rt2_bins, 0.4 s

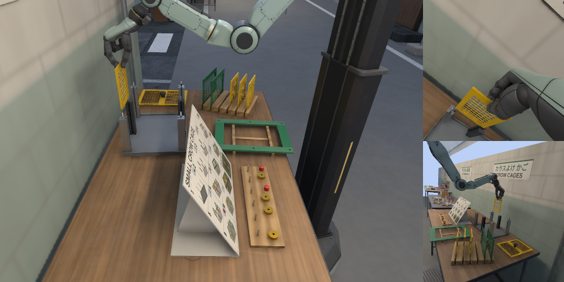R 745 -181 357, 5 -1 -100, 98 -19 5, 0, tips 20 46 149, 30 66 150, 9 64 150, -14 52 67. Base. Camera 722 952 737, -24 -80 -55, -96 27 3

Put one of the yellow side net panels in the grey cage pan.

0 129 126 113 128 128 134 255 128 128 128 128 128 128 128 128 128 128 128 128 128 128 128
